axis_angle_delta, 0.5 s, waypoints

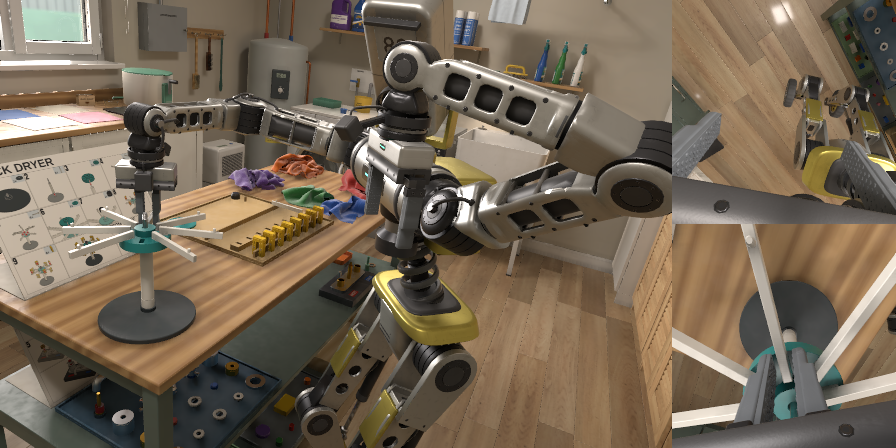R 537 -156 215, -1 0 -100, -99 13 0, 17. L 199 277 388, 0 0 -100, 0 -100 0, 110. Base. Camera 478 857 631, -31 -88 -37, -95 29 11

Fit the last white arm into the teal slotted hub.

right position: -4.7 -5.5 2.3; rotation: 0.00 -0.03 1.00 5.9; gripper: 2.4
left position: 0.0 0.0 0.0
